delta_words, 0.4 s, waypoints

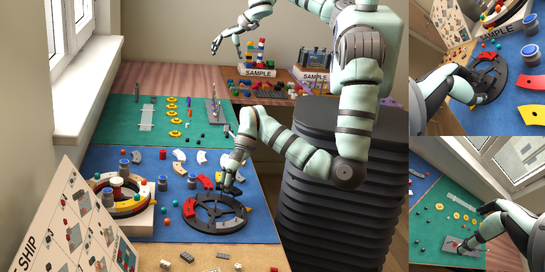R 112 373 1480, 0 100 0, -96 0 26, 81, tips 13 -10 103, 18 89 104, 3 90 105. L 118 625 991, 0 100 0, 47 0 88, 21, tips 13 -23 104, 18 -56 105, 3 -57 105. Base. Camera 1428, 3 43 90, 100 -8 0

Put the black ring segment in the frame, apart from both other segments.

R right 0 tipaway 0 L down 4 near 1 close 15t502485496i499510497m500504499 B500500500
